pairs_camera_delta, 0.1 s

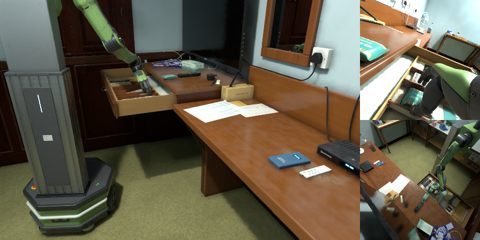R -215 -198 1696, 25 86 44, 34 35 -87, 61, tips 15 9 124, 23 84 125, 6 86 125, -10 40 64. Base. Camera 1226, 0 -92 -39

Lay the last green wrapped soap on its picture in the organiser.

position x=+0 y=-15 z=-5 rotation rx=+0.3 ry=+0.6 rz=-1.4 thumb thumb_x=+0 thumb_y=+0 thumb_z=+0 index index_x=+0 index_y=+0 index_z=+0 middle middle_x=+0 middle_y=-1 middle_z=+0 ring ring_x=+0 ring_y=+0 ring_z=+2 | base forward=+0 left=+0 turn_left=+0.0
